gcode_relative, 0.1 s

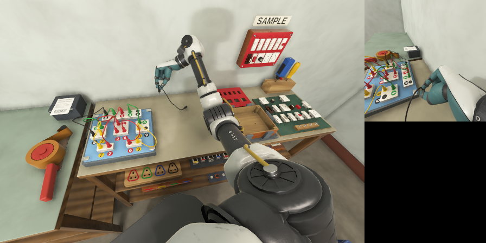R 587 -323 174, -18 51 -84, 90 43 6, 0, tips 15 38 124, 17 55 126, 7 44 66, -10 42 59, -22 41 53. Base. Head -38 46. Camera 96 -54 578, 48 -42 -77, -61 -79 5

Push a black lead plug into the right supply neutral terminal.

G91 G1 X6.7 Y22.7 Z-8.9 A0.1 B0.7 C1.1 S0.0
